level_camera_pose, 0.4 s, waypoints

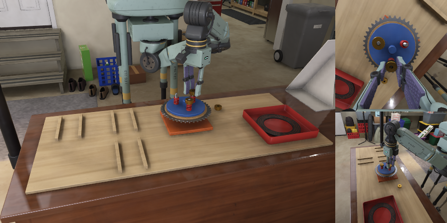R 90 395 840, 0 100 0, -72 0 69, 25. Base. Camera 520, 0 50 87, 100 -1 0
R523599460500600500428500569025 B500500500

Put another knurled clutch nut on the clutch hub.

R522599460500600500519500598016
